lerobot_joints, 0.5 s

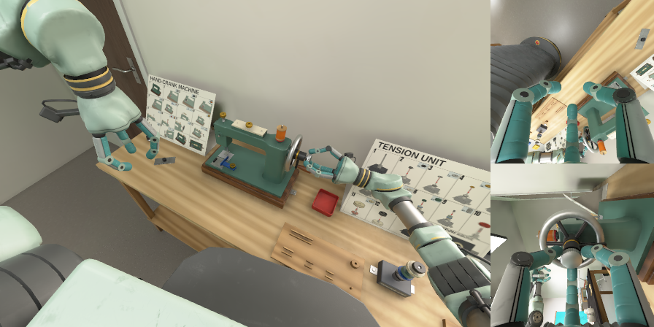R joints 46 25 -50 59 -56 68 -85, 605 -34 214, 17 99 0, -52 9 -85, 33, tips 0 -26 146, 22 12 146, -20 12 147. L joints 140 74 -115 132 -107 123 74, 304 349 398, -1 0 -100, 50 86 -1, 40, tips 0 28 146, 24 -14 147, -24 -14 146. Torso joints 466. Base. Head 19 48. Camera 100 27 700, 63 22 -74, 32 -95 0
{"right_j1.pos": 46.1, "right_j2.pos": 24.9, "right_j3.pos": -49.8, "right_j4.pos": 58.8, "right_j5.pos": -56.2, "right_j6.pos": 68.4, "right_j7.pos": -85.0, "right_grip.pos": 23, "right_thumb_x.pos": 0.0, "right_thumb_y.pos": -26.0, "right_thumb_z.pos": 146.2, "right_index_x.pos": 21.5, "right_index_y.pos": 12.2, "right_index_z.pos": 146.2, "right_middle_x.pos": -20.3, "right_middle_y.pos": 11.7, "right_middle_z.pos": 146.6, "left_j1.pos": 140.5, "left_j2.pos": 74.5, "left_j3.pos": -115.1, "left_j4.pos": 132.1, "left_j5.pos": -107.2, "left_j6.pos": 123.1, "left_j7.pos": 73.8, "left_grip.pos": 28, "left_thumb_x.pos": 0.0, "left_thumb_y.pos": 28.0, "left_thumb_z.pos": 146.1, "left_index_x.pos": 24.2, "left_index_y.pos": -14.1, "left_index_z.pos": 146.6, "left_middle_x.pos": -24.0, "left_middle_y.pos": -13.6, "left_middle_z.pos": 146.4, "t1.pos": 465.6, "forward.pos": 0.0, "left.pos": 0.0, "turn_left.pos": 0.0, "pan.pos": 18.9, "tilt.pos": 47.7}

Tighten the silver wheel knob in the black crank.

{"right_j1.pos": 43.8, "right_j2.pos": 23.2, "right_j3.pos": -43.0, "right_j4.pos": 59.3, "right_j5.pos": -64.5, "right_j6.pos": 70.9, "right_j7.pos": -140.9, "right_grip.pos": 21, "right_thumb_x.pos": 0.0, "right_thumb_y.pos": -24.3, "right_thumb_z.pos": 146.2, "right_index_x.pos": 20.0, "right_index_y.pos": 11.5, "right_index_z.pos": 146.3, "right_middle_x.pos": -17.5, "right_middle_y.pos": 10.4, "right_middle_z.pos": 146.6, "left_j1.pos": 140.5, "left_j2.pos": 74.5, "left_j3.pos": -115.1, "left_j4.pos": 132.1, "left_j5.pos": -107.2, "left_j6.pos": 123.1, "left_j7.pos": 73.8, "left_grip.pos": 28, "left_thumb_x.pos": 0.0, "left_thumb_y.pos": 27.5, "left_thumb_z.pos": 146.1, "left_index_x.pos": 24.3, "left_index_y.pos": -14.2, "left_index_z.pos": 146.6, "left_middle_x.pos": -23.4, "left_middle_y.pos": -13.9, "left_middle_z.pos": 146.4, "t1.pos": 465.6, "forward.pos": 0.0, "left.pos": 0.0, "turn_left.pos": 0.0, "pan.pos": 18.9, "tilt.pos": 47.7}
